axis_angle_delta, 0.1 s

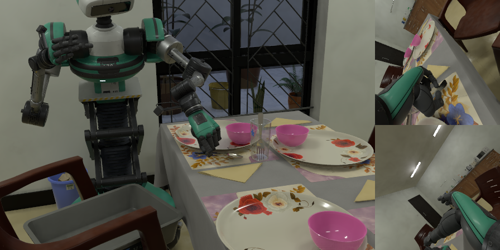R 558 -79 1114, 30 95 13, 90 -32 29, 96, tips 15 -12 123, 21 106 124, 4 106 125, -13 107 122, -28 104 102. L 736 270 767, -3 27 -96, -99 -13 -1, 2, tips 18 -33 107, 19 -56 109, 6 -45 64, -10 -42 57, -22 -42 51. Camera 1839 -28 1249, -93 20 -32, 22 98 -3

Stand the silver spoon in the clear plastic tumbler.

right position: 0.0 0.0 0.0
left position: 0.0 0.0 1.8; rotation: -0.98 -0.18 0.11 9.2; gripper: 0.0; thumb: 0.0 -0.4 -0.2; index: 0.1 0.5 -0.2; middle: 0.0 0.0 0.1; ring: 0.0 0.0 0.1; little: 0.0 0.1 0.1
